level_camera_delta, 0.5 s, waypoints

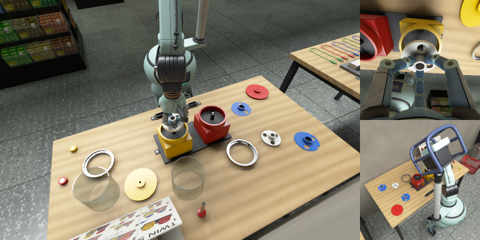R -46 521 456, -6 99 13, -100 -6 4, 22, tips 0 -19 145, 17 9 145, -17 9 145. Base. Camera 718, -2 76 65, 100 3 0

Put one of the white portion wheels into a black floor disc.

R501508499499500500486t500514494i484490490m518490490 B500500500
